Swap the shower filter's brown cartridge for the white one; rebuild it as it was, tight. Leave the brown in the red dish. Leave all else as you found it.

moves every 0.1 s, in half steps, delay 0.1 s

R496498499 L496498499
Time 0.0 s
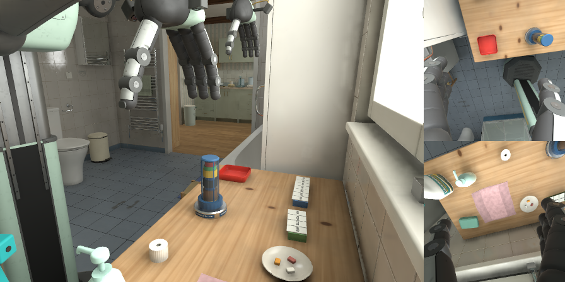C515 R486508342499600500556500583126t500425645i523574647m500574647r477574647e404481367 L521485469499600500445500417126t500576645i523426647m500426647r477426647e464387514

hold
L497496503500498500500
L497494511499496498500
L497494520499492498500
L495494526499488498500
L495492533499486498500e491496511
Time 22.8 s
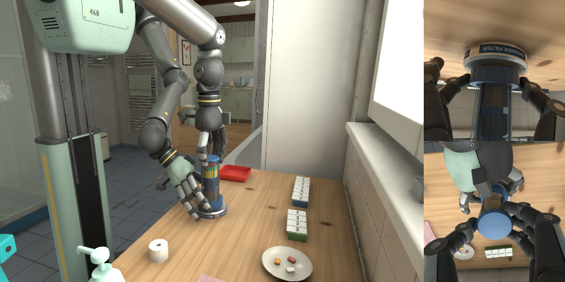C515 R497558417500600500536500593045t500469644i523520646m500531647r477522646e450449374 L495588418569571491513500599064t500542644i523422645m500460646r477423645e461509503

Lt500465491m500555476
Lt500462489m500558472
Lt500461488m500559471
hold
L504498505502500499500
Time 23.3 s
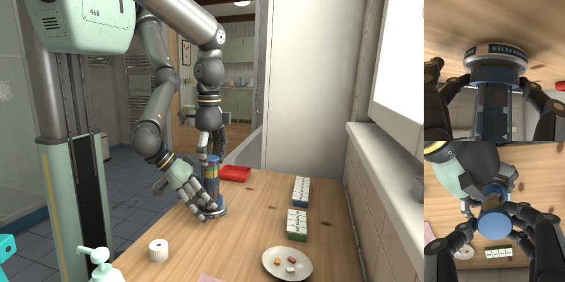C515 R497558417500600500536500593045t500469644i523520646m500531647r477522646e450449374 L495588417571571502497501600064t500542645i523423645m500461646r477423645e455508496

Le511496503
hold
Lt500475495m500540488e513494502
L501498502500498500500t500496500m500507500
L500498500500494500500t500501500m500500501
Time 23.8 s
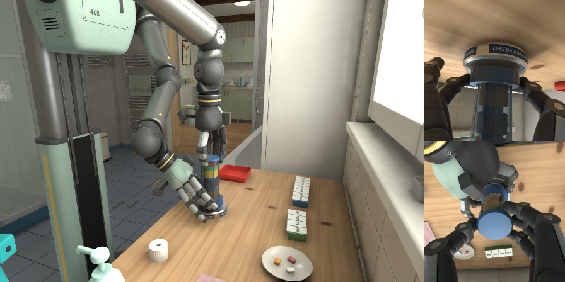C515 R497558417500600500536500593045t500469644i523520646m500531647r477522646e450449374 L495588417571571503496500600064t500542645i523423645m500461646r477423645e457508496

L500498500m500499500
L500498500502506499500t500501500
L501498502502522499500t500501500
L503498503500542500500t500503501m500498500
L504500507500564500500t500503501
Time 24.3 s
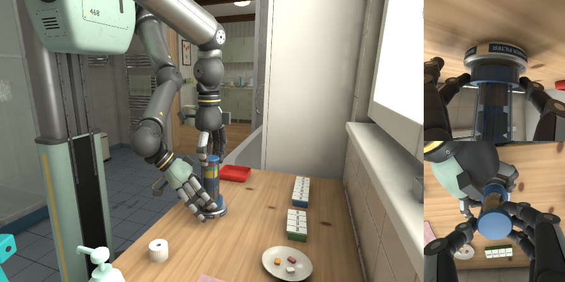C515 R497558417500600500536500593045t500469644i523520646m500531647r477522646e450449374 L494588417571571502497500600069t500545645i523423645m500458647r477423645e459507497

L505500509500580500500m500498500
L505500511500592500500t500501500
L505500511500596500500t500503500i500489494m500496500r500489494
L507500508500598500500t500504500i500483491m500494500r500483491
L506500507501598502500t500505500i500484491r500484491
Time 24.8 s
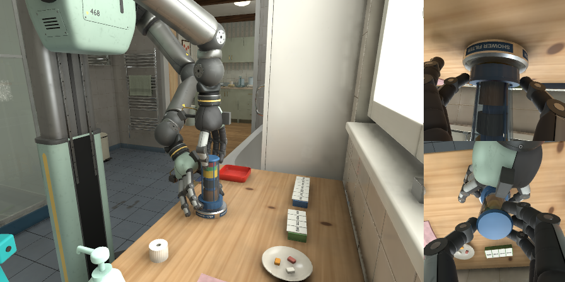C515 R497558417500600500536500593045t500469644i523520646m500531647r477522646e450449374 L495588418552570452568499574074t500548646i523421644m500456647r477421644e479502523

L506500507501598502500t500503499i500487491r500487491e563430523
L510500505501598502500i500490492r500490492e555430490
L511500503501600502500t500500499r500492493e543438456
L509502502501596502500i500494496e525450422
L510500499502592501500r500497498
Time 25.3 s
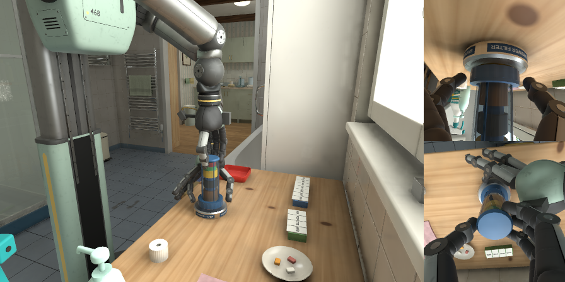C515 R497558417500600500536500593045t500469644i523520646m500531647r477522646e450449374 L496588419494570429600500491084t500552645i523400632m500451647r477400631e494486526

L510498497502580499500t500499500
L507496496500560500500
L503496497500538500500i500499499
L500496500500518500500
hold
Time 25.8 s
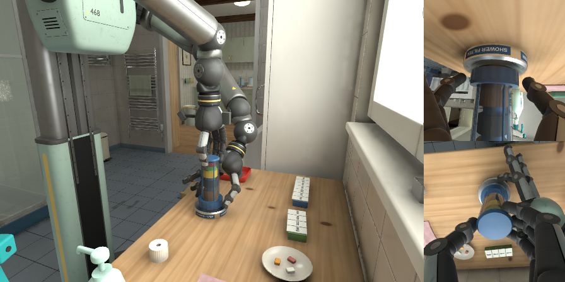C515 R497558417500600500536500593045t500469644i523520646m500531647r477522646e450449374 L497588419453570447575500433083t500551645i523399631m500450647r477397629e490481502

Li500498498
L498498501
L498498501502504499500t500497500m500502500
L500500500502512499500t500494500m500505500
L499498498500516500500t500491500i500498498m500509500
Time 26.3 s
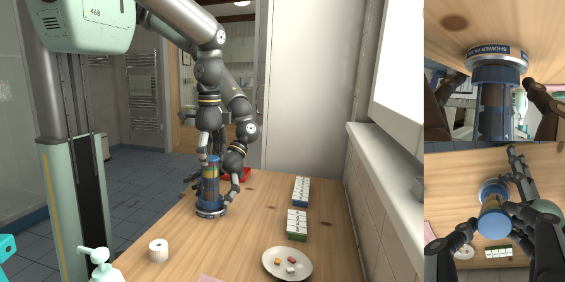C515 R497558417500600500536500593045t500469644i523520646m500531647r477522646e450449374 L497588420451571449572500431083t500551645i523399631m500451647r477397629e489481500

L499496498500510500500t500499500m500502500
Lt500491500i500500499m500516499r500502501
Lt500503500i500498498m500501500r500500499
L497500505500494500500t500499500m500504500r500499499
L497500505500478500500t500494500i500497497m500513498r500499500
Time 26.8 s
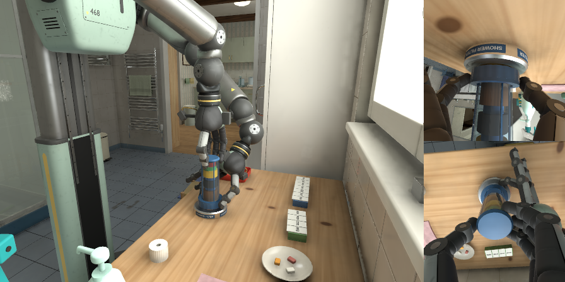C515 R497558417500600500536500593045t500469644i523520646m500531647r477522646e450449374 L498588419447571453567500425068t500545645i523401633m500459647r477399631e485483494

L495500504500460500500t500480498i500500499m500533492r500503503
L493498504498442501500t500468493i500503503m500547482r500506505
L492498502498430501500i500505504m500545483r500509507e520524621
L492496500500416500500t500470493i500505504m500543485r500507505e498542618
L491496498500406500500t500475495i500505504m500538488r500504503e477552597
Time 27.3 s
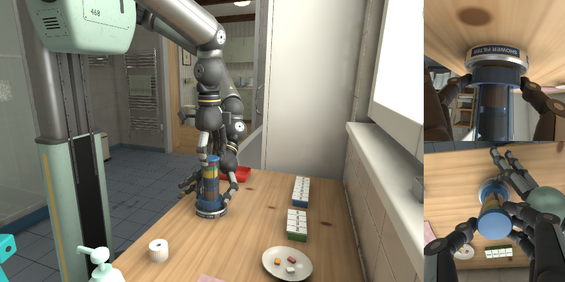C515 R497558417500600500536500593045t500469644i523520646m500531647r477522646e450449374 L497588420466571438588500453064t500544645i523404635m500462646r477404635e494483517

L491496497499400498500t500478496i500504503m500534491r500501501e461560564
R496514499 L490494495498398499500t500482497i500503502m500530493e448566528
L491496492498400499500t500483498m500528494r500499499
L493496490499400498500t500484498i500502501m500526494
L495496489499400498500t500485498
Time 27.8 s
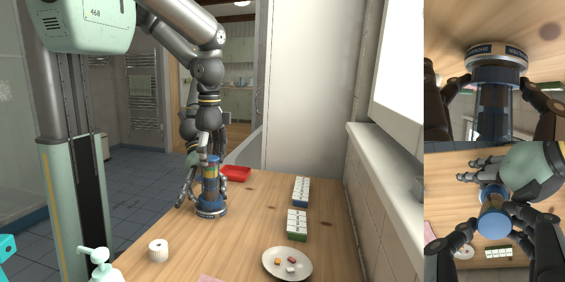C515 R497558417500600500536500593045t500469644i523520646m500531647r477522646e450449374 L495588419533571438588501547064t500543645i523411640m500461647r477411640e483499532

L497496489499402498500i500502501r500502501
L497496489502406499500t500484498i500504502m500527494r500504502e425522376
L497496490502416499500e432502376
L498496492501434498500i500504502m500528494r500504502e440494397
L498496494501452498500i500504502r500504502
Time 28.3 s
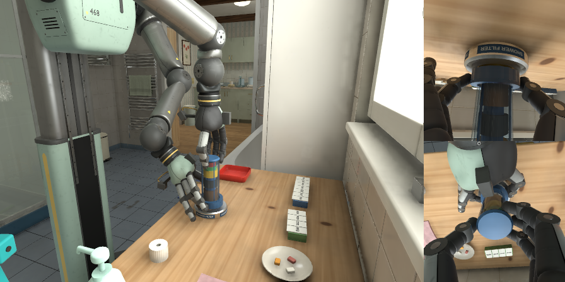C515 R497558417500600500536500593045t500469644i523520646m500531647r477522646e450449374 L495588418568572486520500598065t500543645i523415642m500461647r477415642e463509506

L499496498499474498500i500504502r500504502
hold
Li500503501r500504502
hold
Li500503501
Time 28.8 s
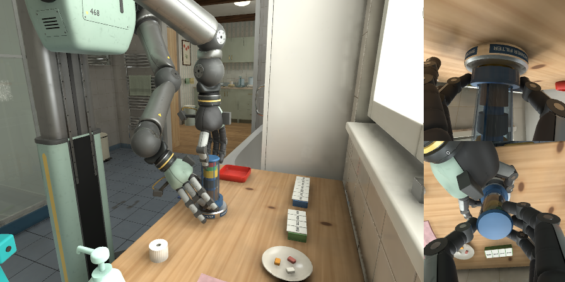C515 R497558417500600500536500593045t500469644i523520646m500531647r477522646e450449374 L495588417571571502496500600065t500544645i523419644m500461647r477419644e456508495

hold
Le513496500
Lt500487499m500522496r500501500
L498496501500496500500t500495500m500509499
L498496501501494502500t500500499i500499500m500499500r500499500
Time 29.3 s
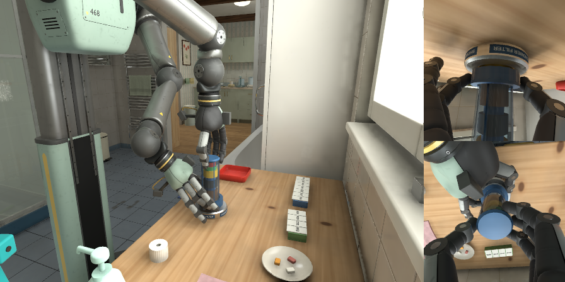C515 R497558417500600500536500593045t500469644i523520646m500531647r477522646e450449374 L495588417571571502497500600065t500544645i523422645m500461647r477422645e457507495

L498496501501494502500t500500499r500499500
L498496501500500500500t500500499m500499500
L498498501500514500500t500501500
L499498504500532500500t500502500i500501500m500498500
L502498508500554500500t500505500i500494497m500493500r500493496
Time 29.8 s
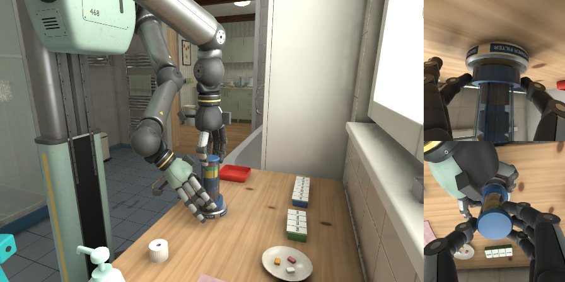C515 R497558417500600500536500593045t500469644i523520646m500531647r477522646e450449374 L494587417570571499501500600070t500547645i523421645m500459647r477421645e458507496

L505500511500574500500t500508500i500486492m500491500r500487493
L508500512499588498500t500508500r500483489
L508500512499594498500t500503500i500487491r500484489e587458603
L507500510500598500500t500499500i500488491r500490492e582444586
L507500508501598502500r500492493e573436564
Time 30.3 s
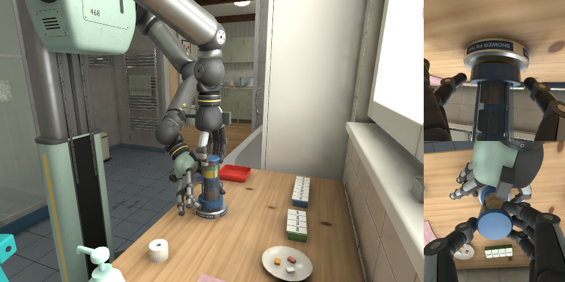C515 R497558417500600500536500593045t500469644i523520646m500531647r477522646e450449374 L495587418552570451569500572086t500554645i523406636m500451647r477405635e478503521

L509502508501598502500i500493495r500496497e565432537
L509502508501598502500r500496496e556432504
L510500505502598501500
L513500502502600501500
L510502499501594502500i500498498
